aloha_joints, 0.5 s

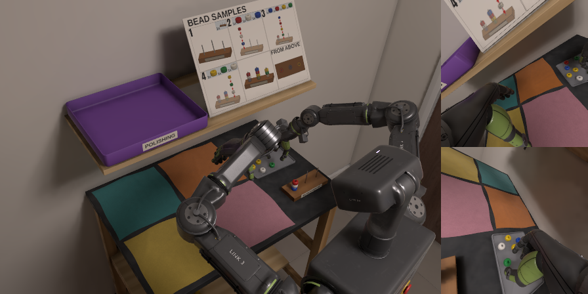R joints -55 122 37 89 125 -34 -24, 543 -345 66, -1 1 -100, 85 53 -1, 20, tips 15 23 124, 15 71 126, 6 43 74, -10 40 66, -22 39 60. L joints 105 7 -77 90 -113 99 -101, 488 -62 234, 0 0 -100, -100 0 0, 96, tips 15 12 123, 21 -106 124, 4 -106 125, -13 -107 122, -28 -104 102. Torso joints 313. Base. Camera -127 656 1119, 53 -55 -65, -71 -70 2
[1.825, 0.118, -1.351, 1.572, -1.965, 1.729, -1.762, 1.00, 0.015, 0.012, 0.123, 0.021, -0.106, 0.124, 0.004, -0.106, 0.125, -0.013, -0.107, 0.122, -0.028, -0.104, 0.102, -0.952, 2.129, 0.638, 1.548, 2.184, -0.601, -0.412, 0.20, 0.015, 0.023, 0.124, 0.015, 0.071, 0.126, 0.006, 0.043, 0.074, -0.010, 0.040, 0.066, -0.022, 0.039, 0.060, 0.313, 0.000, 0.000, 0.000]

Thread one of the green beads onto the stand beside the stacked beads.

[1.826, 0.118, -1.350, 1.572, -1.964, 1.731, -1.763, 1.00, 0.015, 0.012, 0.123, 0.021, -0.106, 0.124, 0.004, -0.106, 0.125, -0.013, -0.107, 0.122, -0.028, -0.104, 0.102, -1.134, 2.148, 0.786, 1.376, 2.382, -0.707, -0.800, 0.20, 0.015, 0.022, 0.124, 0.015, 0.071, 0.126, 0.006, 0.044, 0.074, -0.010, 0.040, 0.066, -0.021, 0.039, 0.059, 0.312, 0.000, 0.000, 0.000]
